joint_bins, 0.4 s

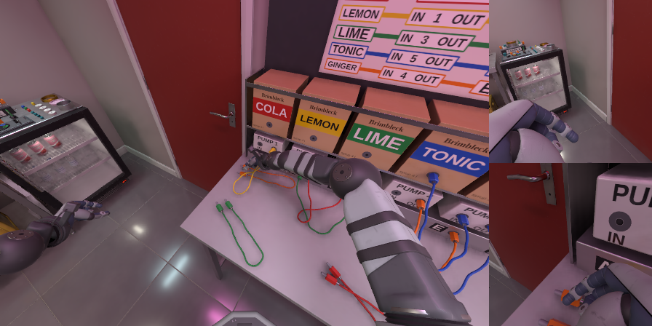R joints 98 5 36 57 5 -6 26, 693 -3 68, 6 73 -68, 92 -31 -25, 17, tips 13 19 105, 13 60 106, 5 36 62, -9 34 56. L joints 138 114 67 139 75 29 -4, 401 413 189, 53 -37 -76, -58 -82 0, 16, tips 13 -19 105, 13 -60 105, 6 -36 62, -8 -34 56. Torso joints 812. Base. Head 0 45. Camera 134 3 648, 71 0 -71, 0 -100 0

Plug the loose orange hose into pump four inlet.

106 121 125 106 122 129 126 54 128 128 128 128 128 128 128 128 128 129 127 128 128 129 129 129 129 128 128 52 128 128 128 128 128 128 128 128 128 128 128 128 128 128 128 128 128 128
